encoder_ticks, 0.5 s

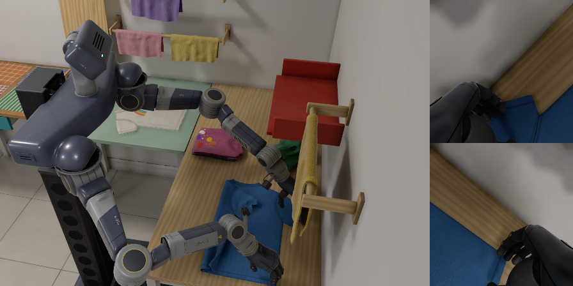R joints 41 70 -93 75 46 -55 47, 622 -208 839, -3 0 -100, 100 -3 -3, 42, tips 15 18 124, 20 75 125, 4 76 125, -13 76 122, -28 77 109. L joints 12 77 -99 44 71 -42 29, 699 77 832, -3 0 -100, -97 23 3, 43, tips 15 -18 124, 21 -75 126, 4 -75 125, -13 -76 121, -27 -78 109. Torso joints 568. Base. Camera 591 -945 1982, -13 75 -64, 99 17 0
2514,2843,991,2900,2571,1418,2582,42,15,18,124,20,75,125,4,76,125,-13,76,122,-28,77,109,2186,2925,922,2544,2856,1571,2373,43,15,-18,124,21,-75,126,4,-75,125,-13,-76,121,-27,-78,109,568,0,0,2048

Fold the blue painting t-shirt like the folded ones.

2460,2833,1006,2798,2598,1444,2540,42,15,18,124,21,75,125,4,76,125,-13,76,122,-28,77,109,2052,2895,1043,2253,3010,1575,2025,42,15,-18,124,21,-76,126,4,-76,125,-13,-76,121,-27,-78,109,568,0,0,2048
